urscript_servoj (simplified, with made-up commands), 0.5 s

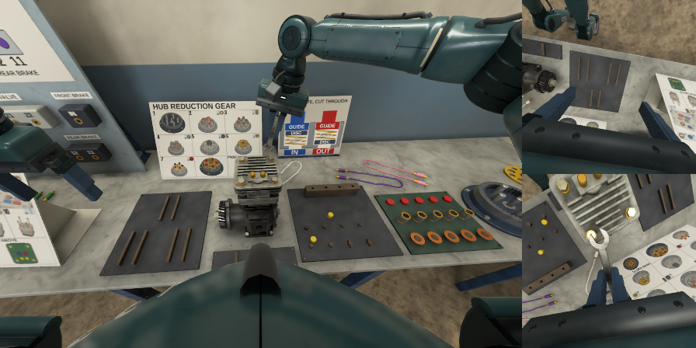R joints 110 19 -103 77 116 -80 67, 516 -32 1063, 0 19 -98, 20 96 18, 10. L joints 94 87 -68 128 107 -110 44, 301 356 1079, 0 0 -100, 0 100 0, 110. Torso joints 394. Base. Head 0 46. Camera 110 0 1323, 70 0 -72, 0 -100 0
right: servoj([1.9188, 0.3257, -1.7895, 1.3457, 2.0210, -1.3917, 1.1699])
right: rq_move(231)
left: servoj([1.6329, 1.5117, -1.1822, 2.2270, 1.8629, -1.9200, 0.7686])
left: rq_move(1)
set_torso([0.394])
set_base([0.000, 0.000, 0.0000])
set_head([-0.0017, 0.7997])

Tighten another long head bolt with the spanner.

right: servoj([1.9009, 0.3853, -1.8205, 1.3916, 2.0073, -1.3338, 1.2833])
right: rq_move(255)
left: servoj([1.6342, 1.5103, -1.1812, 2.2267, 1.8639, -1.9223, 0.7700])
set_base([0.000, 0.000, -0.0001])
set_head([-0.0035, 0.7980])
